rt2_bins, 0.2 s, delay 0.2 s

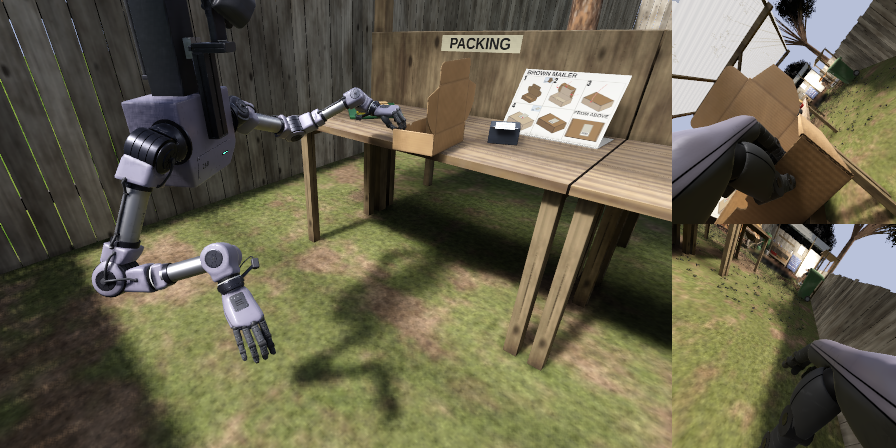R 361 -410 649, 7 0 -100, 74 -68 5, 96, tips 15 -12 123, 26 105 124, 5 106 125, -16 106 122, -40 102 103. L 622 578 919, 59 -7 -80, -70 44 -56, 0, tips 15 -38 124, 21 -53 125, 5 -53 125, -12 -43 56, -28 -40 51. Base. Camera 718 -1014 1332, -21 85 -48, 97 22 -3

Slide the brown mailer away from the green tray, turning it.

0 128 128 128 128 128 128 0 128 128 128 128 128 128 128 128 128 128 128 128 128 128 128 128 127 128 128 128 128 255 128 128 128 128 128 128 128 128 128 128 128 128 128 128 128 128 128 128
